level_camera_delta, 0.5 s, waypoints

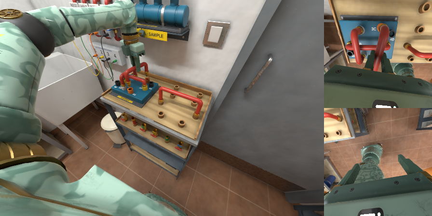R 279 93 51, 0 100 0, 91 0 -41, 110. L -130 274 522, 1 100 0, 75 0 -66, 19. Camera 445, 0 74 67, 100 0 0

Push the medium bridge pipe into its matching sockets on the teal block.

R500500500 L499509501500500500481
